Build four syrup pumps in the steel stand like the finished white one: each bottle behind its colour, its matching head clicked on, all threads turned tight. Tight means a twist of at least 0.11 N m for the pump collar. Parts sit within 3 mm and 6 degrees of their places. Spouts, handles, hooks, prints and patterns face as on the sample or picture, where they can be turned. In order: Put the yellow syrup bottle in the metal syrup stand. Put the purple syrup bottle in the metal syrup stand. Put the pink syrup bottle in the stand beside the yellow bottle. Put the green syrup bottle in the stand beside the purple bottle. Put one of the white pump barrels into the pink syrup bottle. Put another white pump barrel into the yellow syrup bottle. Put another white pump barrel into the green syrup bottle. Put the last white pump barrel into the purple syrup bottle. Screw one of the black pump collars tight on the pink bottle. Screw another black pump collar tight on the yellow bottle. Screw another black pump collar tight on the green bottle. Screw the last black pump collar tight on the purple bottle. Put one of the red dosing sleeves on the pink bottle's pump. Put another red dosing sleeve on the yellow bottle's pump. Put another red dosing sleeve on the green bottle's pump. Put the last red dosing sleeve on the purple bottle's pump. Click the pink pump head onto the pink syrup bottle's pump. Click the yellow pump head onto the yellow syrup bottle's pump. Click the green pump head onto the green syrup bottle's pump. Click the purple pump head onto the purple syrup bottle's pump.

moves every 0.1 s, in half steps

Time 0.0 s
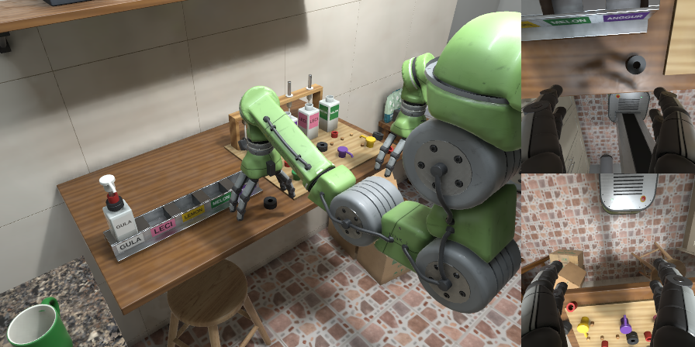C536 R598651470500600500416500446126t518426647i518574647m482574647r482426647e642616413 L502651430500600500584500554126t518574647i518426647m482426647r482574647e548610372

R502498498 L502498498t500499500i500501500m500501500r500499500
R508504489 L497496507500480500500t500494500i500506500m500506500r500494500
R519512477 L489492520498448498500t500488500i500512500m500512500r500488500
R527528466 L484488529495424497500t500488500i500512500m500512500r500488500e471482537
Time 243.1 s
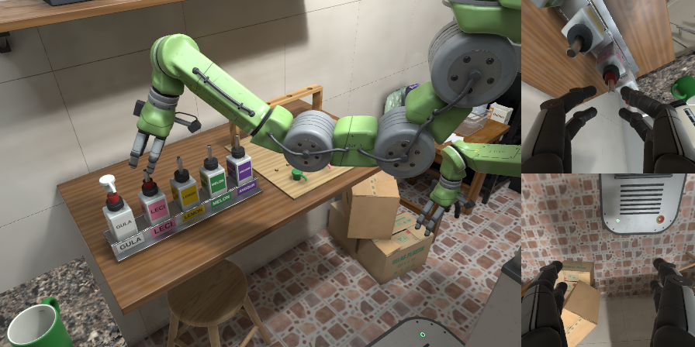C536 R643720483500600500416500446126t518426647i518574647m482574647r482426647e683620429 L438616428458591497501498400033t518525647i518475646m482475647r482525647e529598411

L563460531500512498500
L574466538500514498500
L586474546500516500500
L592482551502518500500
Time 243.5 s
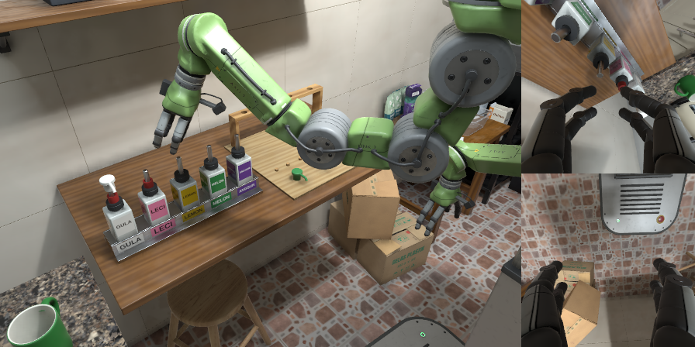C536 R643720483500600500416500446126t518426647i518574647m482574647r482426647e683620429 L452609436458591502491498400033t518525647i518475646m482475647r482525647e537599413

L595490553502520498500
L595496555500522498500
L593504555500522498500
L591510557500524498500
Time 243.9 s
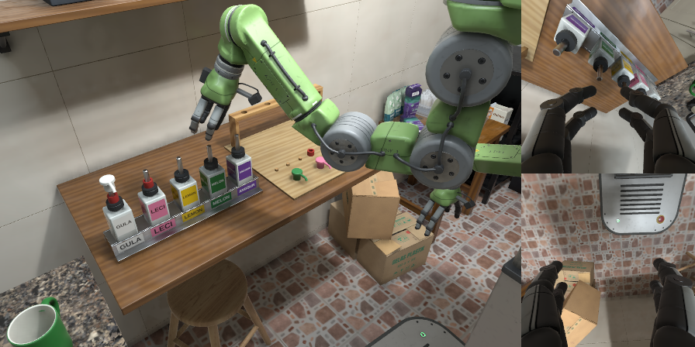C536 R643720483500600500416500446126t518426647i518574647m482574647r482426647e683620429 L472608448458590509476498403033t518525647i518475646m482475647r482525647e549602415

L590518560500524498500
L588524562502524498500
L584528563502524498500
L580534563502524498500
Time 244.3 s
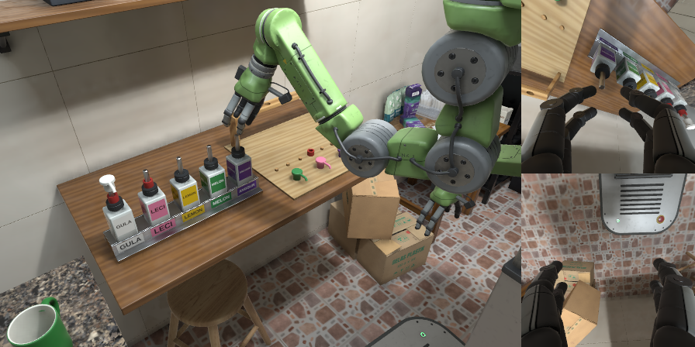C536 R643720483500600500416500446126t518426647i518574647m482574647r482426647e683620429 L490613462461591516460499408033t518525647i518475646m482475647r482525647e560607415

L576538564500524498500e542522498
Re498496500 L574544564500526500500e536524499
L570546565502524500500
L568550563502524498500
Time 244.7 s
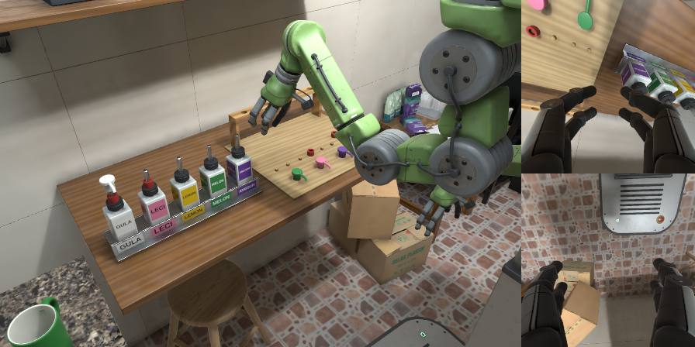C536 R643720483500600500416500446126t518426647i518574647m482574647r482426647e683619429 L504621474464591522446499416033t518525647i518475646m482475647r482525647e568613416

L564552563502522498500
L564558563502522500500
L562558566502522500500
L560558564502520500500
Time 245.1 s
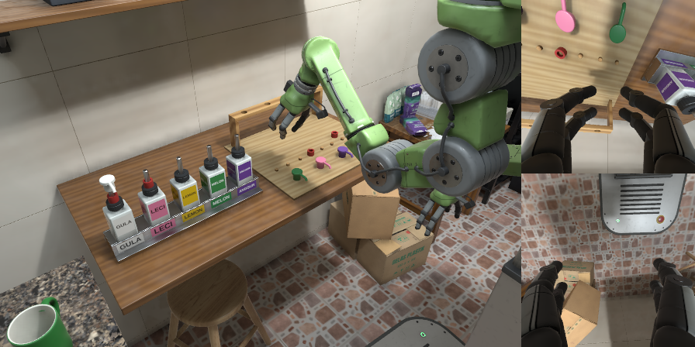C536 R643720483500600500416500446126t518426647i518574647m482574647r482426647e683619429 L519634490469591528432499427033t518525647i518475646m482475647r482525647e572619417

L560558564502518500500
L558560562502516500500
L555558561502514498500
L551554555502512498500
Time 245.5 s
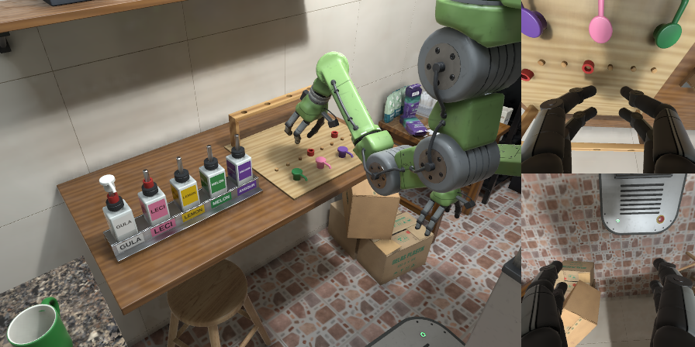C536 R643720483500600500416500446126t518426647i518574647m482574647r482426647e683619429 L531647504473591532424500435033t518525647i518475646m482475647r482525647e575623420

L538544541502510500500
L524532525
L512516510
hold
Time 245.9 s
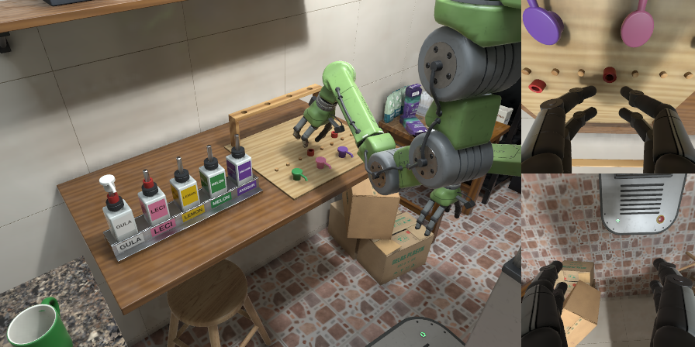C536 R643720483500600500416500446126t518426647i518574647m482574647r482426647e683619429 L537654511474591533421500439033t518525647i518475646m482475647r482525647e576625422

hold
hold
hold
hold
L497498496
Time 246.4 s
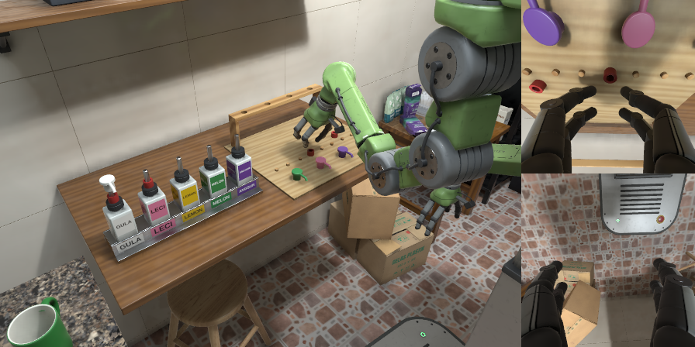C536 R643720483500600500416500446126t518426647i518574647m482574647r482426647e683619429 L537654511474591534421500439033t518525647i518475646m482475647r482525647e576625421

hold
hold
hold
L502512498
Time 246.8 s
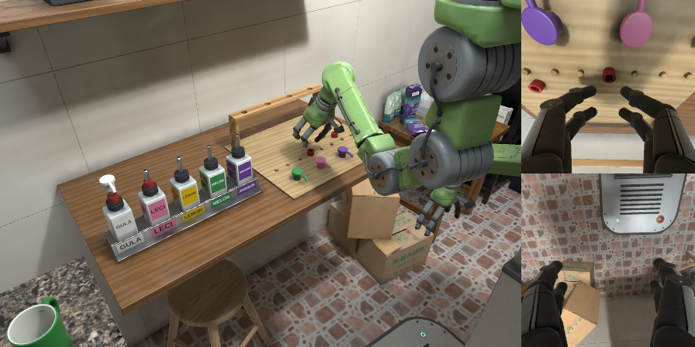C536 R643720483500600500416500446126t518426647i518574647m482574647r482426647e683619429 L537654510474591534421500439033t518525647i518475646m482475647r482525647e576625421

L502524498
L501530496
L501530496
L500526498
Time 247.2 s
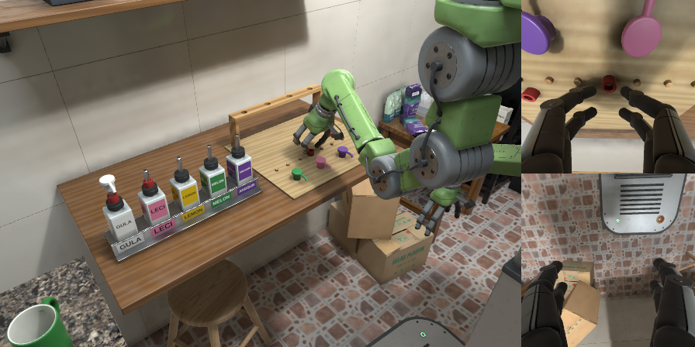C536 R643720483500600500416500446126t518426647i518574647m482574647r482426647e683619429 L537660510474591534421500439033t518525647i518475646m482475647r482525647e577627420

L500518498
hold
hold
Lt500497500i500502500m500503500r500497500
Lt500492500i500508500m500509500r500492500
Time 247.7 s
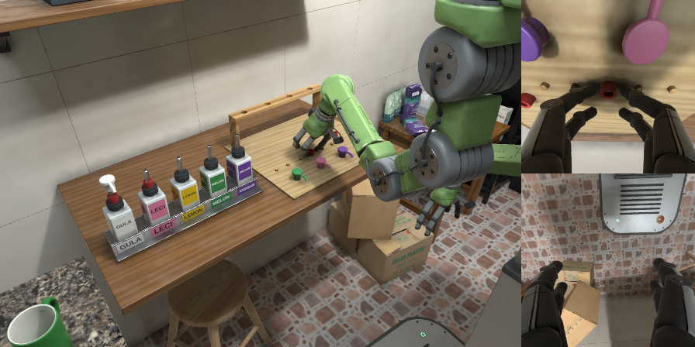C536 R643720483500600500416500446126t518426647i518574647m482574647r482426647e683619429 L537662510474591534421500439033t518525647i518475646m482475647r482525647e577627419

Lt500488500i500511500m500512500r500488500
Lt500492500i500508500m500508500r500492500
Lt500494498i500508497m500508497r500492497
Lt500490495i500516493m500513494r500487494
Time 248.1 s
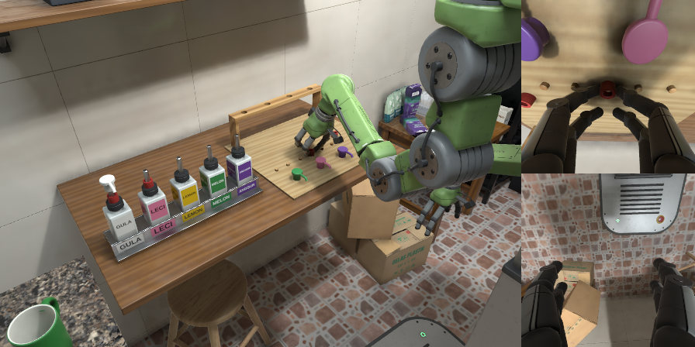C536 R643720483500600500416500446126t518426647i518574647m482574647r482426647e683619429 L537662510474591534421500439019t518517647i518481647m482486646r482514646e577627419

L502498500t500488494i500518492m500514493r500486493
L502480498t500493497i500510496m500504498r500496498
L497458496500498502500t500495498i500508497m500497501r500503501
L490442485500494500500
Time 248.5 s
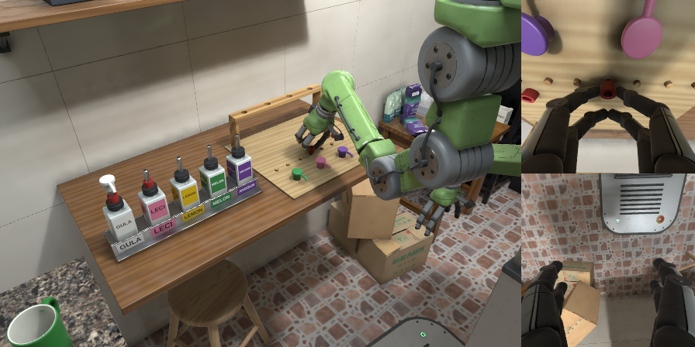C536 R643720483500600500416500446126t518426647i518574647m482574647r482426647e683619429 L537658510474590534421500438018t518517646i518482646m482493643r482508643e577627420

L478434471498492500500
L461430453498488500500t500494498i500509497m500501500r500499500
L449430441500482500500t500492497i500511496m500503499r500497499
L442432432500480500500t500490496i500513495m500505498r500495498
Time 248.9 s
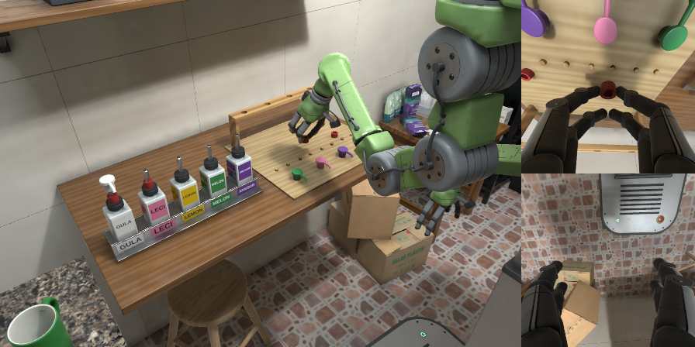C536 R643720483500600500416500446126t518426647i518574647m482574647r482426647e683619429 L531646503472591531426500433018t518517646i518482646m482492643r482509643e575623419

L439436428500478500500t500489495i500515494m500506497r500494497
L436438424498476500500t500488495i500517493m500507496r500493497
L436442424498474500500t500487495i500520492m500509496r500491496
L432444425498474500500e480468491
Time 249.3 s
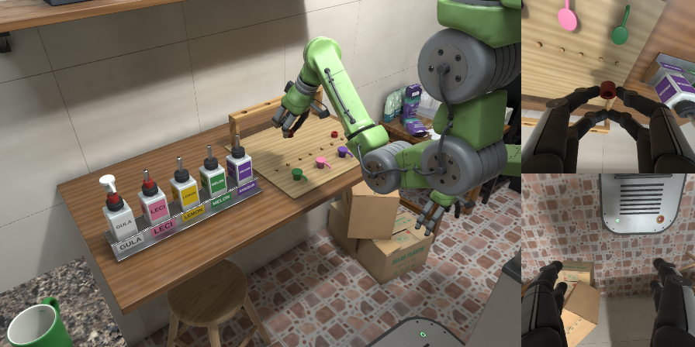C536 R643720483500600500416500446126t518426647i518574647m482574647r482426647e683619429 L516631486466591526439500421017t518516646i518482646m482494642r482506642e571619417

Re502506498 L429448428498474500500e476468491
Re503512495 L425452428498472500500i500519492e473468496
Re503512495 L423458428500472500500e469472498
L419456433500472500500
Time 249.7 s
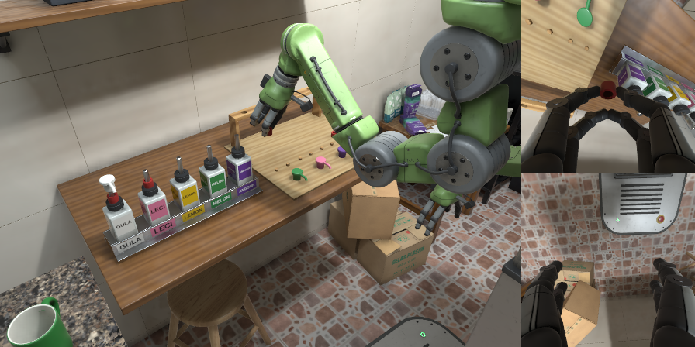C536 R643720483500600500416500446126t518426647i518574647m482574647r482426647e683620428 L500621471462591519456500410017t518516646i518483646m482494642r482506642e565612416

L418462435498474500500
L414466436498474502500t500491496i500513495m500502499r500498499
L410472438500474502500t500493497i500510496m500499500r500501500
L406476441500476502500t500491496i500513495m500502499r500498499
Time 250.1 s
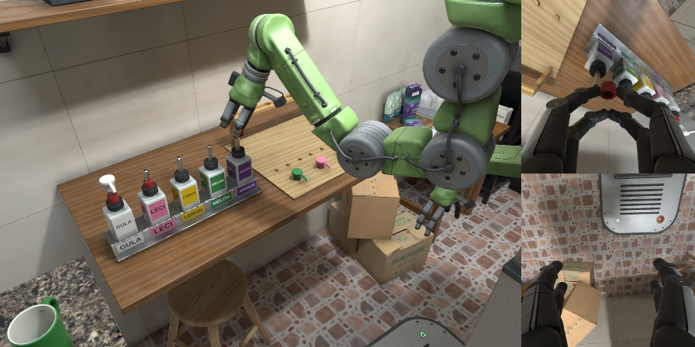C536 R643720483500600500416500446126t518426647i518574647m482574647r482426647e683620428 L482614457460591511473500404018t518517646i518483646m482494642r482507642e555606416

L405480443498478502500t500489496i500515494m500505498r500495498
L405486445498480502500t500488495i500517493m500507497r500493497
L407492447500480502500t500487495i500519492m500509496r500491496
L414500452500484502500
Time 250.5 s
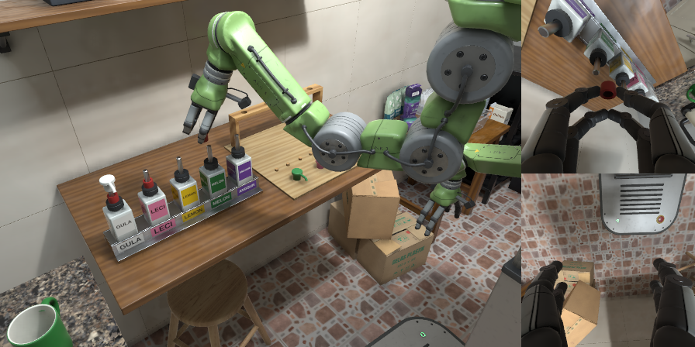C536 R643720483500600500416500446126t518426647i518574647m482574647r482426647e683620428 L461611445459591505489500401017t518516646i518483646m482494642r482506642e542602416

L427508458500488502500t500485495i500520492m500510496r500491496
L451518471
L476524485500498502500
L493516495
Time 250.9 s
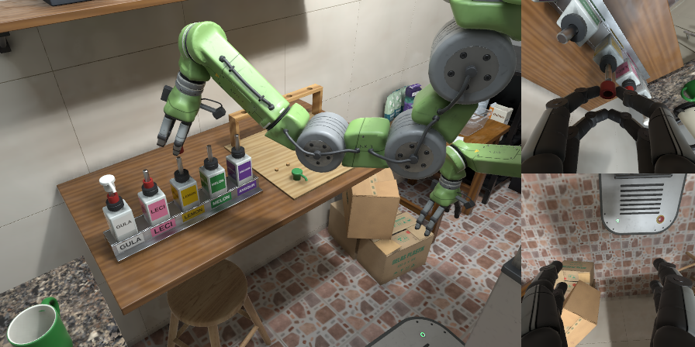C536 R643720483500600500416500446126t518426647i518574647m482574647r482426647e683620428 L449614439458591502494500400017t518516646i518483646m482495642r482506642e535601414

hold
hold
hold
L502500500
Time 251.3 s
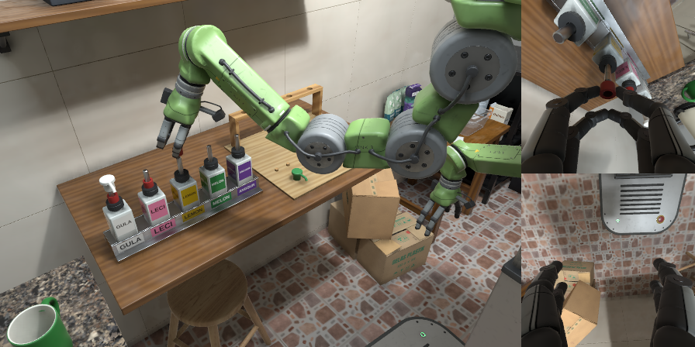C536 R643720483500600500416500446126t518426647i518574647m482574647r482426647e683620428 L449616438458591502494500400017t518516646i518482646m482495643r482506642e535602414

L502502500
L500504502496498501500
L503510504
L502516502498500502500
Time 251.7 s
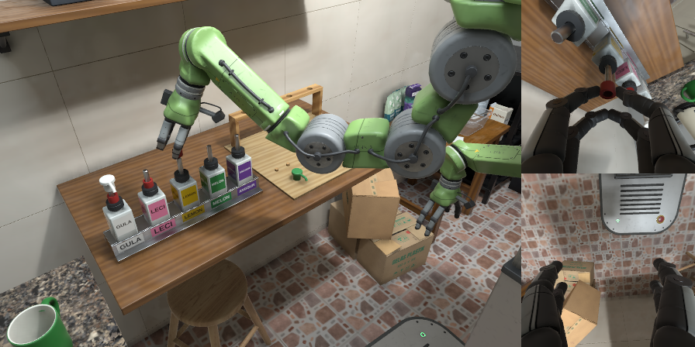C536 R643720483500600500416500446126t518426647i518574647m482574647r482426647e683620428 L449617439458591500495498400017t518516646i518482646m482495643r482506642e535602415

L504522499
L504530497
L502532500500500500500
L500534500
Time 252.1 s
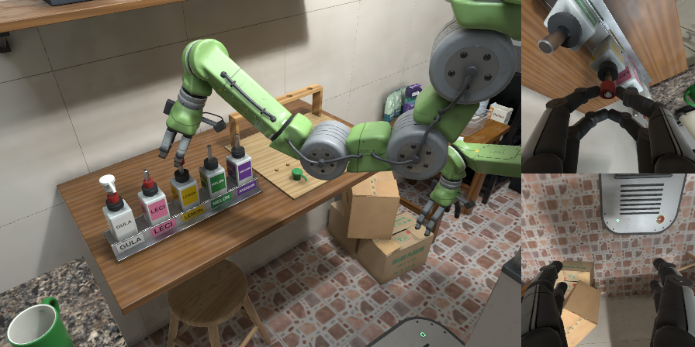C536 R643720483500600500416500446126t518426647i518574647m482574647r482426647e683620428 L449623439457590500495498400017t518516646i518482646m482495643r482506642e537606414

L502532500
L504526499
L504514499
hold
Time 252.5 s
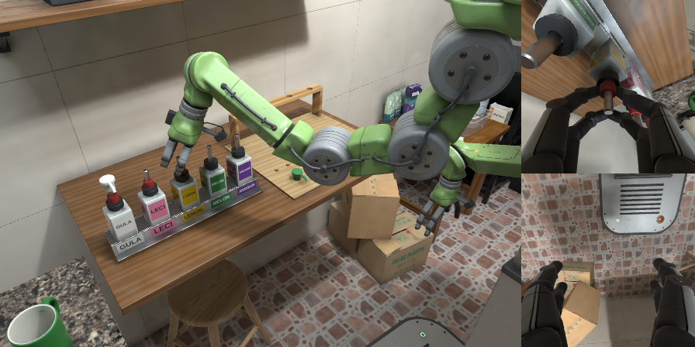C536 R643720483500600500416500446126t518426647i518574647m482574647r482426647e683620428 L448629439457590500495498400017t518516646i518482646m482495643r482506642e538609414

Lt500493497i500511497m500505498r500495498
Lt500499500i500501500m500501500r500499500
Lt500501500i500499500m500499500r500501500
Lt500501500i500498500m500498500r500502500
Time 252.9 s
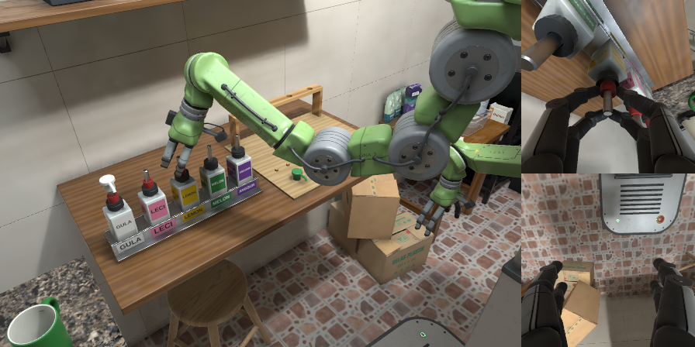C536 R643720483500600500416500446126t518426647i518574647m482574647r482426647e683620428 L449629439457590500495498400020t518517647i518481646m482494643r482508643e538609414

Lt500502500i500498500m500498500r500502500
Lt500502500i500497500m500497500r500503500
Lt500506500i500493501m500489502r500509502
Lt500504500i500492501m500488503r500511503
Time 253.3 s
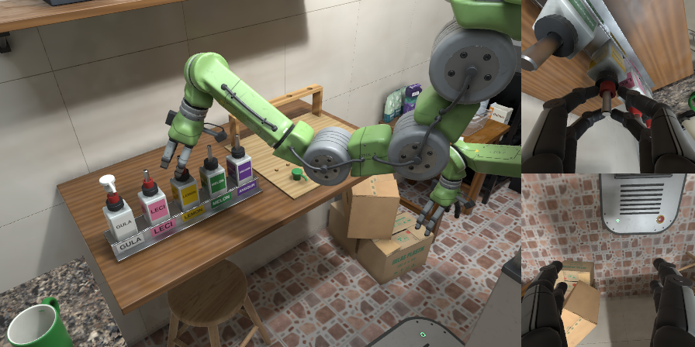C536 R643720483500600500416500446126t518426647i518574647m482574647r482426647e683620428 L449629439457590500495498400027t518522647i518478646m482488644r482513644e538609414

Li500491501m500488503r500510503
L502498498i500497500r500507502
Li500502500m500496501r500504501
Li500505500
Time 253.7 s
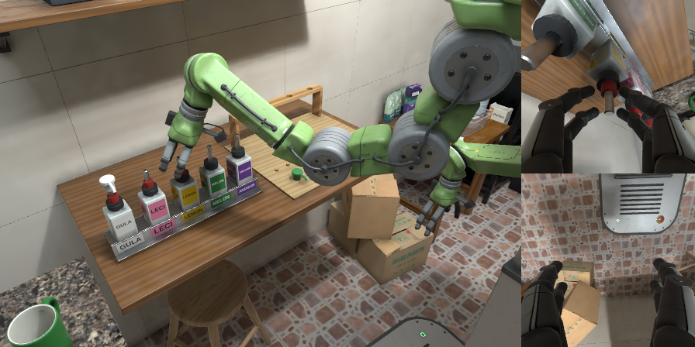C536 R643720483500600500416500446126t518426647i518574647m482574647r482426647e683620428 L448630439457590500495498400034t518523647i518473647m482479646r482521646e538609414

Lm500498500
Lr500501500
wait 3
L504498501
hold
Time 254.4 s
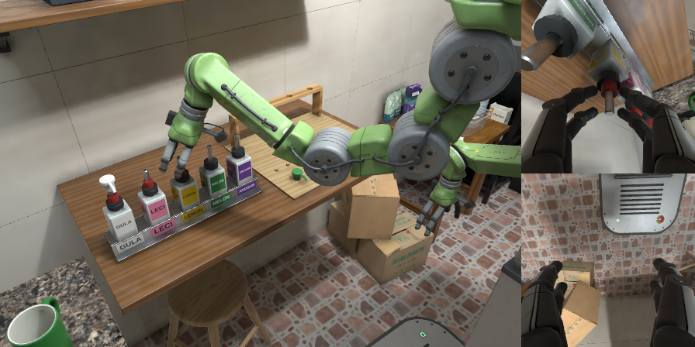C536 R643720483500600500416500446126t518426647i518574647m482574647r482426647e683620428 L449630439457590500495498400030t518523647i518477647m482477646r482523646e539609414

hold
hold
L508478499t500502500i500498500m500498500r500502500
L516456502500502500500
L528444512500506500500
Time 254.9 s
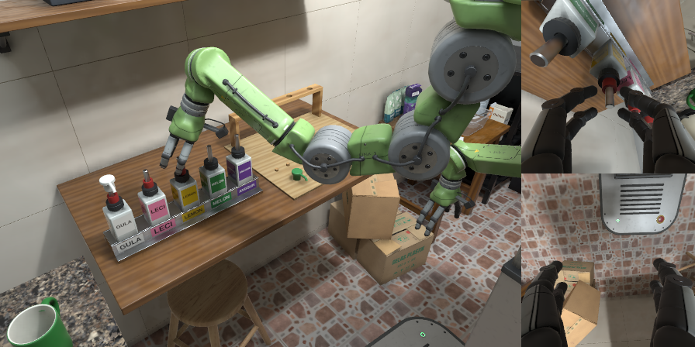C536 R643720483500600500416500446126t518426647i518574647m482574647r482426647e683620428 L450625439457590501494498400032t518524647i518476647m482476646r482524646e539608414

L542444526500508500500r500501500
L561450544500512500500
L575458558500516500500
L583470569500518500500
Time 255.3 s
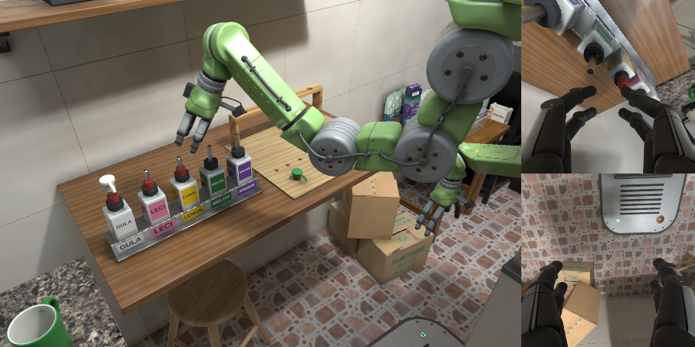C536 R643720483500600500416500446126t518426647i518574647m482574647r482426647e683620428 L461615448457590504486498401034t518525647i518475647m482475646r482525646e543605417

L585482572500520498500
L586494574500522498500
L586500574500524498500
Re500502500 L585508572502526498500e546504509
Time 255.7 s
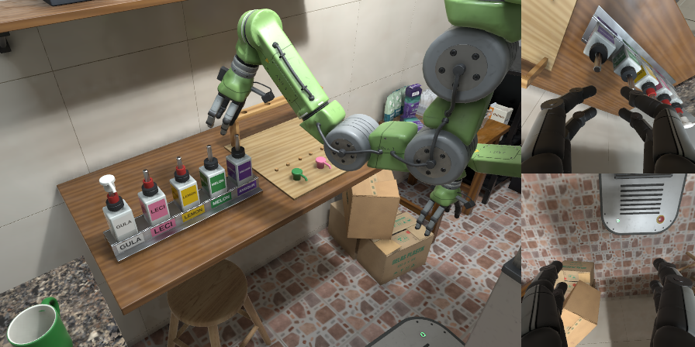C536 R643720483500600500416500446126t518426647i518574647m482574647r482426647e683620428 L479613464458590511470497405034t518525647i518475647m482475646r482525646e552606421

L585512572502526500500
L585518572502526500500
L585522572500526498500
L583524573500528498500
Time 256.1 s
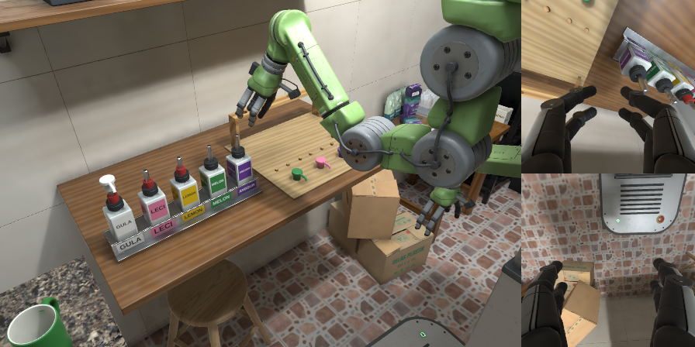C536 R643720483500600500416500446126t518426647i518574647m482574647r482426647e683621428 L497617480461590518453498412034t518525647i518475647m482475646r482525646e561608423

L581524573502528498500
L581526571502528500500
L581528569502528500500
L581528569502528498500
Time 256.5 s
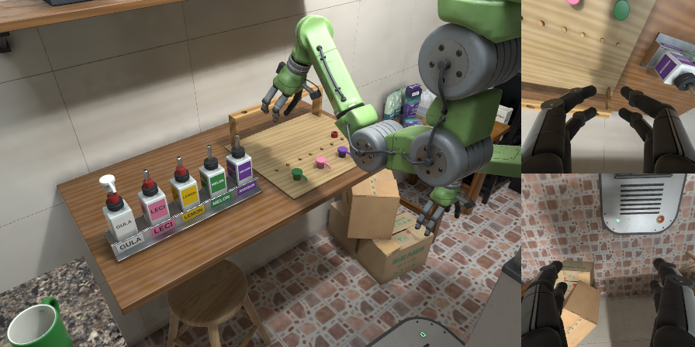C536 R643720483500600500416500446126t518426647i518574647m482574647r482426647e683621428 L512622494466590525438498422034t518525647i518475647m482475646r482525646e567612426

L583526571502528498500
L583528571502526498500
L581528569502526500500
L581530569502526500500
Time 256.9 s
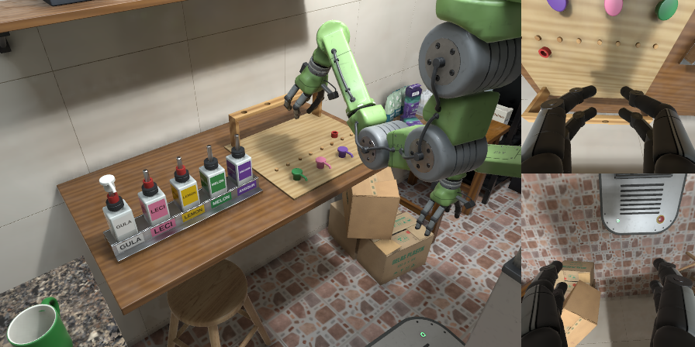C536 R643720483500600500416500446126t518426647i518574647m482574647r482426647e683621428 L532629512473591532422499437034t518525647i518475647m482475646r482525646e572614431

L581532569502524500500
L579536569502522498500
L576540566502520498500
L569546561502518500500
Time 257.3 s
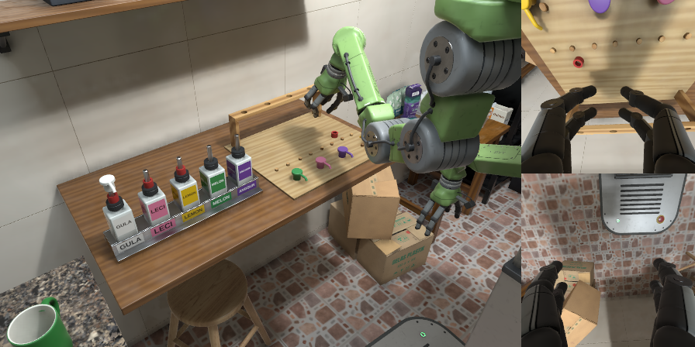C536 R643720483500600500416500446126t518426647i518574647m482574647r482426647e683621428 L549637527479591536413499451034t518525647i518475647m482475646r482525646e576615437

L560550552502516500500
L548554541502514500500
L537556531502512500500
L521552517
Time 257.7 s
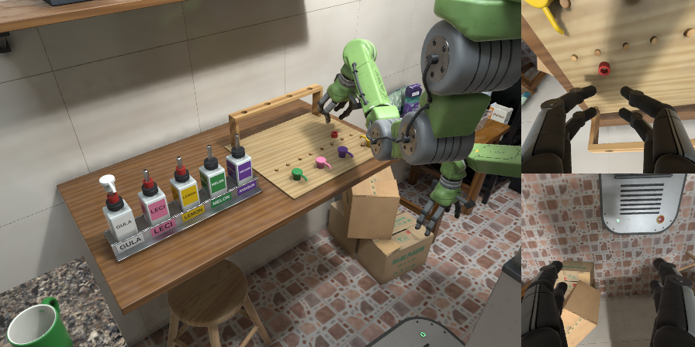C536 R643720483500600500416500446126t518426647i518574647m482574647r482426647e683621428 L560649537483591538408499460034t518525647i518475647m482475646r482525646e580617441

L507542507
L502524500
hold
hold
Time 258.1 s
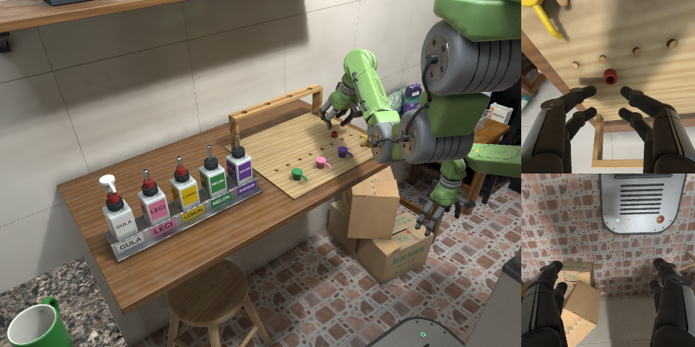C536 R643720483500600500416500446126t518426647i518574647m482574647r482426647e683621428 L561655539483591539408499461034t518525647i518475647m482475646r482525646e580618440

hold
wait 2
L498498498
L495498497500502500500
hold
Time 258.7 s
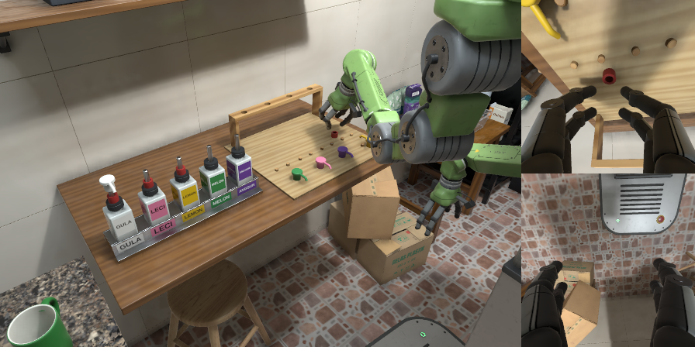C536 R643720483500600500416500446126t518426647i518574647m482574647r482426647e683621428 L561655539483591539408500461034t518525647i518475647m482475646r482525646e580618440

hold
hold
L500518498
L500536500500498498500
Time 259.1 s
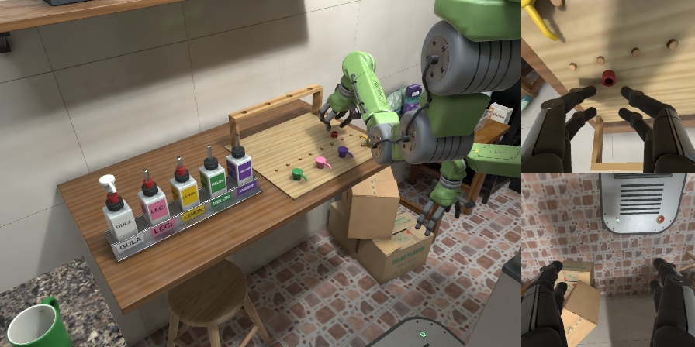C536 R643720483500600500416500446126t518426647i518574647m482574647r482426647e683621428 L561657538483591539408500462034t518525647i518475647m482475646r482525646e580618440

L500538498
L500526498
L499516496
L500504498
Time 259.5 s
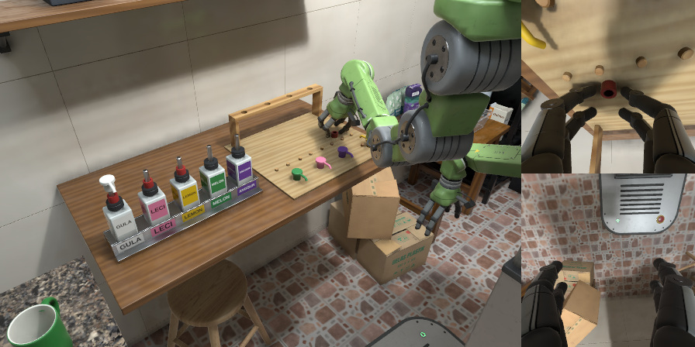C536 R643720483500600500416500446126t518426647i518574647m482574647r482426647e683621428 L560662539484591539408500461034t518525647i518475647m482475646r482525646e580620439

hold
Lt500496500i500503500m500502500r500498500
Lt500491500i500509500m500508500r500492500
Lt500488500i500512500m500512500r500489500
Lt500494500i500507500m500511500r500489500
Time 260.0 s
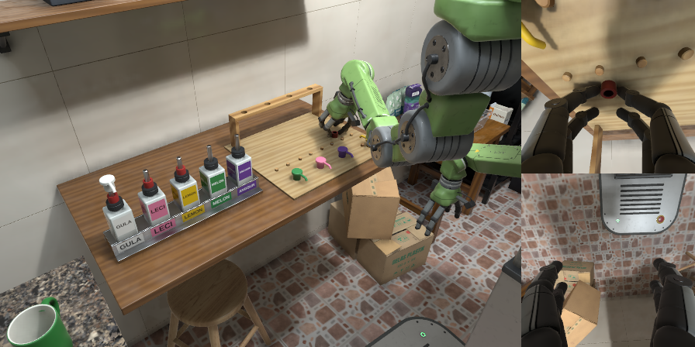C536 R643720483500600500416500446126t518426647i518574647m482574647r482426647e683621428 L560662539484591539408500461024t518519647i518480647m482479647r482521646e580620439

Lt500499500i500501500m500505500r500495500
Lt500496499i500504499r500499500
Lt500490497i500512496m500507497r500493497
Lt500485494i500520492m500515493r500485493
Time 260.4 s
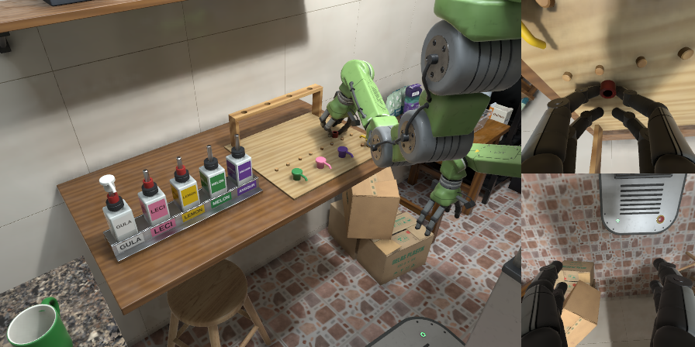C536 R643720483500600500416500446126t518426647i518574647m482574647r482426647e683621428 L560662539484591539408500461018t518516647i518482647m482486647r482514646e580620439

L500496498t500483493i500525489m500519491r500481491
L500480498t500484493r500487493
L497460494t500484493i500526489r500488495
L486446486500496500500
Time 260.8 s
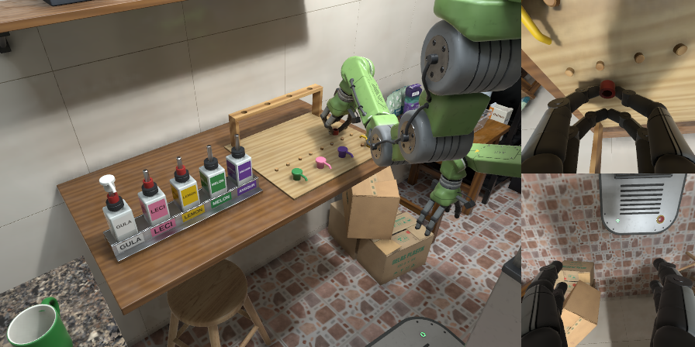C536 R643720483500600500416500446126t518426647i518574647m482574647r482426647e683621428 L560658538484591539408500461015t518514647i518483647m482494643r482506643e580619439

L472442472500490500500r500489495
L453436456500486500500
L439438442500484500500
L430442435500480500500
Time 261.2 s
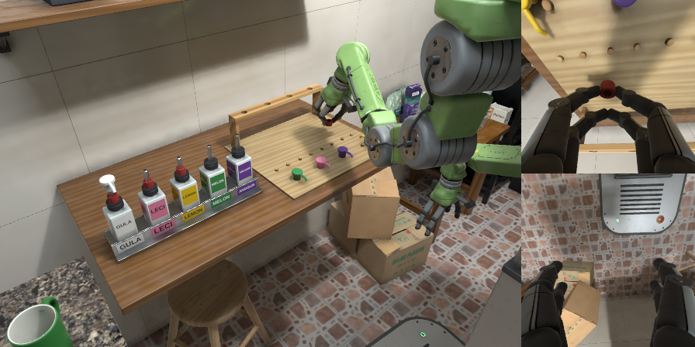C536 R643720483500600500416500446126t518426647i518574647m482574647r482426647e683621428 L551646530481591538412501453015t518514647i518483647m482494643r482505643e577618436

L425448432498478500500
L423452430498476502500
L423454430498474502500
L423456428498472500500
